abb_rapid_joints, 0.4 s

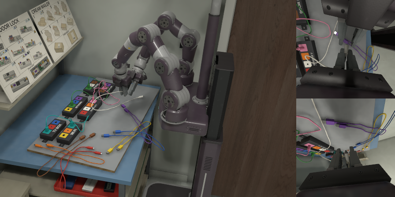R joints 9 -7 55 112 80 42 -152, 357 -87 140, 24 63 -74, -94 35 -1, 27. L joints -30 26 8 109 22 37 82, 371 -48 155, -8 -21 -97, -94 34 1, 12. Torso joints 749. Base. Camera -19 1512 1074, 14 -85 -51, -98 -19 6
T_ROB_R: MoveAbsJ [8.7,-6.9,55.0,112.4,80.3,41.7,-151.7], vmax, fine, tool0;
T_ROB_R: g_MoveTo 26.5;
T_ROB_L: MoveAbsJ [-29.9,26.3,7.5,109.0,22.1,37.1,82.3], vmax, fine, tool0;
T_ROB_L: g_MoveTo 11.8;
Set_torso [749.4];
Set_base [0.0,0.0,0.0];

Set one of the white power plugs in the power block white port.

T_ROB_R: MoveAbsJ [16.4,-6.6,39.7,124.0,67.5,35.5,-140.1], vmax, fine, tool0;
T_ROB_L: MoveAbsJ [-30.0,24.7,12.8,104.6,19.5,37.7,82.7], vmax, fine, tool0;
T_ROB_L: g_MoveTo 8.2;
Set_torso [753.9];
Set_base [0.1,0.0,0.0];
